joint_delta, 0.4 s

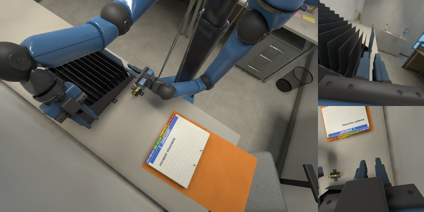R joints -14 81 32 32 -109 -75, 708 53 310, -11 49 -86, 98 19 -1, 22. L joints -17 -1 119 74 -68 132, 428 -101 172, 17 -98 -5, -97 -17 18, 13. Torso joints 607. Base. Camera 681 260 760, -34 -19 -92, -69 71 11

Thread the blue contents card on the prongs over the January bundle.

R500500501500500500500 L419544445457572513500 B500500500
